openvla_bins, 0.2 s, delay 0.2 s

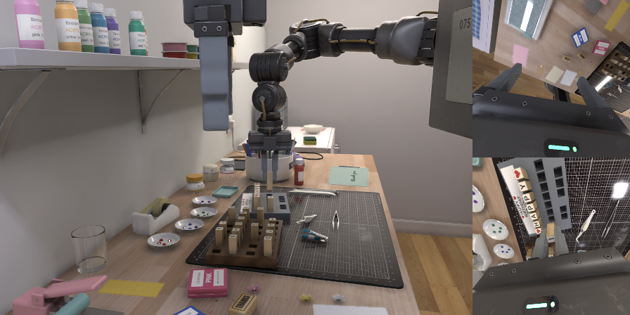R 91 49 1049, 2 98 21, 100 -1 -6, 14. L -16 -47 376, 2 98 22, 2 -22 98, 110. Base. Camera 1106, -2 -98 -22

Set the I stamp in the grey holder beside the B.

129 136 129 128 128 128 23 128 128 128 128 128 128 255 128 128 128
